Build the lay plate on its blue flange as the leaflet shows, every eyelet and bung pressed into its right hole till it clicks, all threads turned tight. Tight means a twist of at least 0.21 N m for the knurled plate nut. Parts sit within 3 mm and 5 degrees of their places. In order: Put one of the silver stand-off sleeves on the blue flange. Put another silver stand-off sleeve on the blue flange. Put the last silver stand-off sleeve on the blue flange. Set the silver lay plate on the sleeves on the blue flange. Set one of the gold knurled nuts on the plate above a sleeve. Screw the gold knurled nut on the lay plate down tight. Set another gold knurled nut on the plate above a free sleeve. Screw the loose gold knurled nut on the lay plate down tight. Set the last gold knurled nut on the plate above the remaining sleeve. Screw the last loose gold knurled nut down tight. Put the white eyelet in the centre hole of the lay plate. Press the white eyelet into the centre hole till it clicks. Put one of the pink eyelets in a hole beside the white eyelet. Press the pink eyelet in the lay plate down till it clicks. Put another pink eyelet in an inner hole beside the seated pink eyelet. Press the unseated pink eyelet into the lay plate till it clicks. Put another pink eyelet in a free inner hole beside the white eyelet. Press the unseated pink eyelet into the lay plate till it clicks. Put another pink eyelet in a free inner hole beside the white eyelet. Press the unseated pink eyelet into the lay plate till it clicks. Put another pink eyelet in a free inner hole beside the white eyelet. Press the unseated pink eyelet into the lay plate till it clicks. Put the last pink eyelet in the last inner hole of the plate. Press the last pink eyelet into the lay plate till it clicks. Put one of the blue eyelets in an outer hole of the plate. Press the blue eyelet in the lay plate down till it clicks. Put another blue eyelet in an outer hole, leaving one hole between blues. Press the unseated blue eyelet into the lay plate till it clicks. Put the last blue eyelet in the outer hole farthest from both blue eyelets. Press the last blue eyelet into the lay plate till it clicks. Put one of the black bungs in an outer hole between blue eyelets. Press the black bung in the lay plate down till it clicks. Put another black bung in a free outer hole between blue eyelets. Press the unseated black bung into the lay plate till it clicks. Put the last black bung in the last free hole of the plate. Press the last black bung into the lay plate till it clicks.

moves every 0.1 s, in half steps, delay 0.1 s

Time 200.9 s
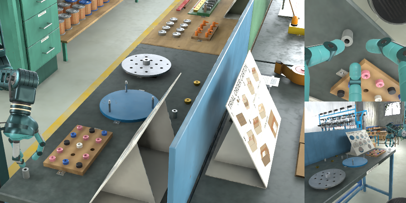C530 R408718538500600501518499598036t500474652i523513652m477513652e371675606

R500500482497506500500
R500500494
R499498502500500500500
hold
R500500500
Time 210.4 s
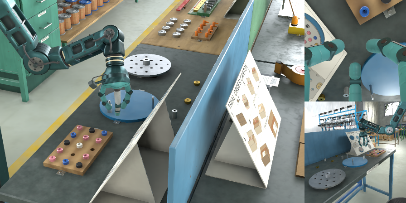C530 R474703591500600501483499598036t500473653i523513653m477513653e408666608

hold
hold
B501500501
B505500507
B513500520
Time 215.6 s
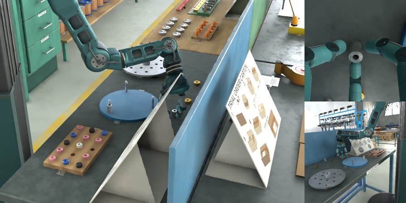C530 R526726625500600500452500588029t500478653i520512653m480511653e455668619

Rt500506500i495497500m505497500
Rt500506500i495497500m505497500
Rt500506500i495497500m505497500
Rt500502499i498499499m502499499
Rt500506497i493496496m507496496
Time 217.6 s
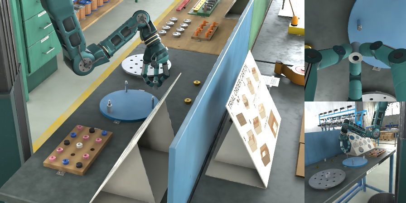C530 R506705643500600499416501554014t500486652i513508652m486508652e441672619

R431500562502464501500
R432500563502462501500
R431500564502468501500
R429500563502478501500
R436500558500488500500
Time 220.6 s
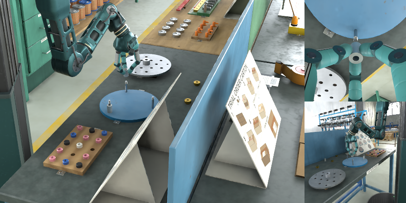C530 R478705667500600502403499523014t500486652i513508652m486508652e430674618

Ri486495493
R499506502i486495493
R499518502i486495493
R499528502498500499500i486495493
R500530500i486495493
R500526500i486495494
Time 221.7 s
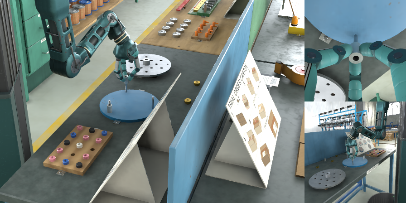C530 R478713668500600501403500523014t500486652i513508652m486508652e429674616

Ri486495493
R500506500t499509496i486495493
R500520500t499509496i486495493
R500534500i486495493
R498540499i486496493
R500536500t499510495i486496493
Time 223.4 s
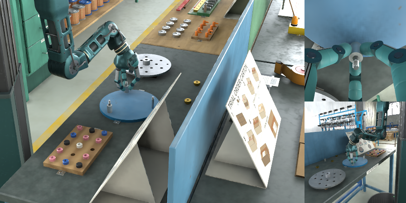C530 R478723668500600501403500523017t500485653i515508653m484509653e428674614

R500472500t500497499i502501499m498501499
R500452500500498500500t500491500i507504500m493504500
R500436500498496496500
R517434496497494492500t500493501
R549444489495490490500i503502500
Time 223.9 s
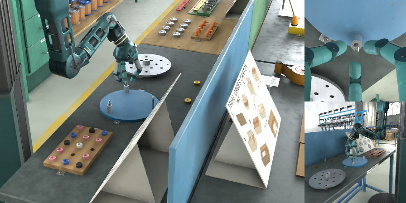C530 R479713668502600501402502521032t500476652i521512652m479512652e429674615

R580462484494488489500
R598478482494488489500
R605490480495490488500
R605498480495490488500
R605500480493488486500
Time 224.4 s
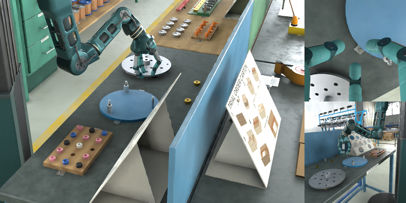C530 R501705663512599497401512511036t500474653i523513652m477513652e435673620

R605500480493488486500
R605500480493488486500
R604500481492488488500
R605502480492488488500
R605502480493490486500
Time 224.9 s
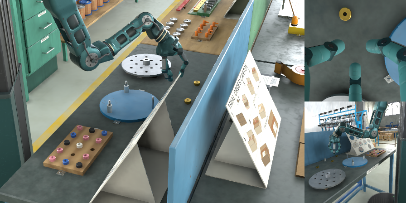C530 R528705658522597492403522500036t500474653i523513652m477513652e445670624

R605506480493490486500
R602512483494488489500
R599526483495490490500
R591542484
R569552488
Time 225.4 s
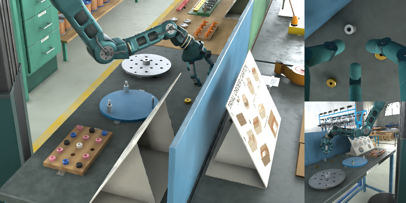C530 R555709653532594489405531490036t500474653i523513652m477513652e460664627

R539552494
R514540499
hold
R499504502
hold
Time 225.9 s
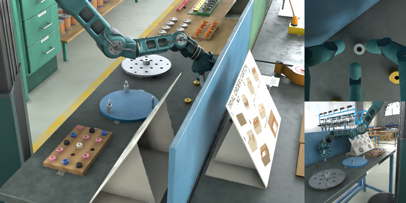C530 R563718651532594489406531490036t500474653i523513652m477513652e468659628

hold
R498518499
R497536497
R498544499
R500540500
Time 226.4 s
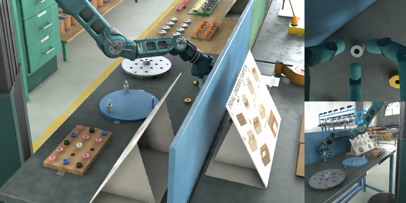C530 R562723651532594489406531490036t500474653i523513652m477513652e468659628

R500524500
hold
R500500500
hold
Rt500503500i498499500m502499500
Rt500506500i496498500m504498500
hold
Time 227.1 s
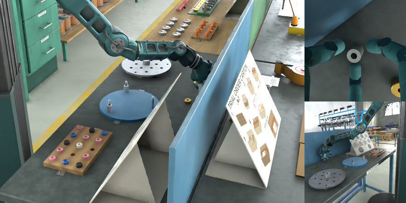C530 R562727651532594489406531490035t500474653i523513652m477513652e470658629

Rt500506500i496498500m504497500
Rt500506500i496498500m504497500
Rt500506500i496498500m504497500
Rt500506500i496498500m505497500
Rt500506500i496498500m505497500
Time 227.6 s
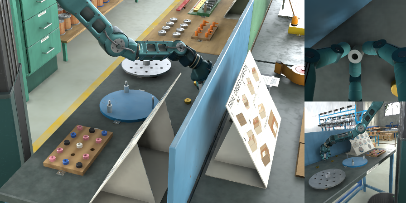C530 R562727651532594489406531490020t500484653i517510652m483510653e470658629

Rt500501500i498499500m501500500
Rt500505497i495497497m505497497
Rt500509495i489494494m510494494
Rt500512494i486492492m515492492
R500498500t500509495i489493494m512493493
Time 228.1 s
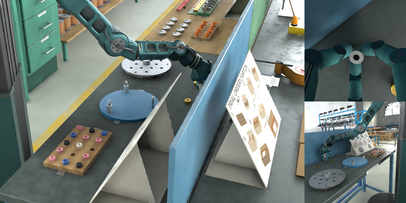C530 R562727651532594489406531490016t500486653i515509652m485509653e470658629

R500482500t500507496i491495495m509495495
R498462499m509495495
R491434498502504501500t500506497
R476418495502508504500m510495495
R450422491502510507500
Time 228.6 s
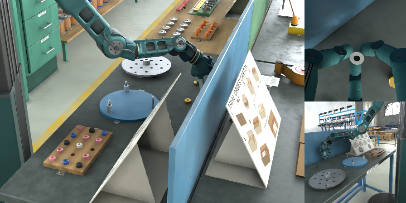C530 R562720651532594489405531491014t500487652i515509652m485508652e467660628

R425438485503512508500t500508497i489494495m512494494
R409460480503512508500t500509496i488493494m513493493
R402476479502512507500t500510495i487493493m514492492
R399490479502512507500
R399498479502512507500
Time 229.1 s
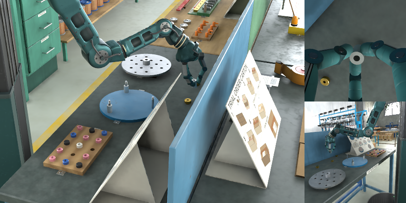C530 R545706648526596490403526500014t500488652i515508652m486508652e454668623

R398500477502512507500i487493493
R398502477502510507500
R399502479502508507500
R405502478502506504500
R424500484500504503500
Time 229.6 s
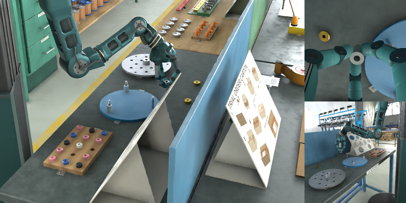C530 R517705642520598490403521509014t500488652i515508652m486508652e436674615

R447500488499502502500
R473500495
R491502498
hold
hold
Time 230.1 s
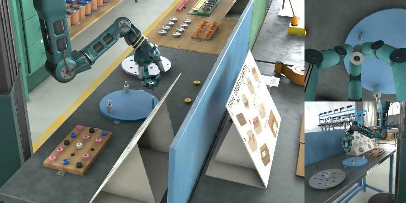C530 R504705639519598489403520511014t500488652i515508652m486508652e427675610

R506512490499500502500
R510522482500500503500
R509530484
R505528491
R503526497
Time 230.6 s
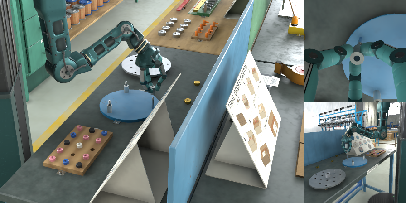C530 R506708637517598489402518511014t500488652i515508652m486508652e426675609

R500520500t500507497i488495495m513494494
R499514502t500506497i490496495m510496495
Rt500507497i489495495m511495495
R500510500499500502500t500508496i487494494m512495495
R500510500t500510495i485493492m512495494
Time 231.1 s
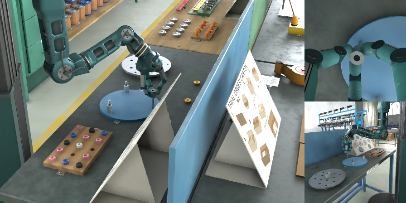C530 R506712636518598490402519511014t500487652i515509652m487508651e426675609

R500506500i486493493m512495495
R499494502i486493493m512495495
R500478500i486493493m511495495
R502466501i485493492m513495494
R500462500t500509496m513495494
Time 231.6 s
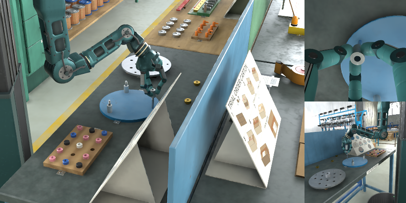C530 R506711636517598489402518511014t500488652i515509652m487508652e426675609

R500474500m513495494
Rm513495494
Ri485492492m513495493
Ri485492492m513495493
R500502500i485492492m513495493
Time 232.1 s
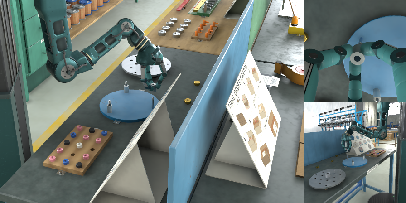C530 R506705636517598489402519511014t500488652i515509652m487508652e427675610

R500514500502500504500i486493493m513495494
R500526500502500510500i486493493m513496494
R500530500i485492493m513496494
R500526500i485492492m513496493
R500524500i485492492m513496494
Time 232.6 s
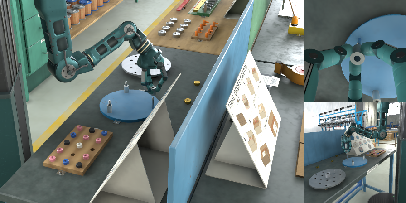C530 R506709636513599490402514511014t500488652i515509652m487508652e428675610

R499518502i485492492m513496494
R499512502i486493492m513496494
R497512500502500501500i486492492m512497494
Rm512497495
Rm511497496
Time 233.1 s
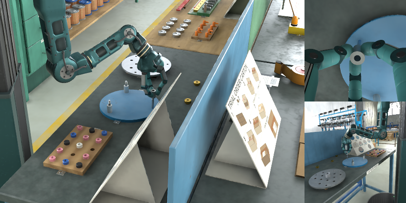C530 R506712636514599490402515511013t500488652i516509652m488507651e427674610

R499508502t501509495m510498496
R500504500m510498497
R501500498t501509495m510498496
R502500501t501509496m510498497
R502500501t501508496m511498496
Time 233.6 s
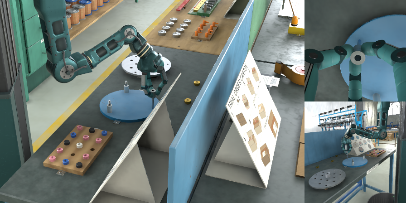C530 R506712636513599491402514511013t500488652i516509652m488507651e427675610

Rt501508496i485491492m511498496
R499500502t501509495m511498495
Rt501509495m511498495
R499502502t501508496m511499496
Rt501508496m511499496
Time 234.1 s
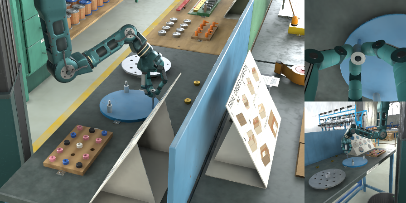C530 R506712637513599490402514511013t500488652i516509652m488507651e428675610

R498502499t501508496m511499496
Rt501508496m511499496
Rt501508496m511499496
R500498497t501508496m511499496
R501498496t501508496i484491492m511499496
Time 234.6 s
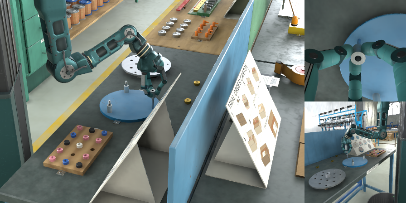C530 R506713637513599491402514511013t500488652i516509652m487507651e427675610

Rt501508496i484490491m511499495
R503500497t501508496m511499496
Rt501508496i485491492m511499496
Rt501508496m511499496
R501500498t501508496m511499496
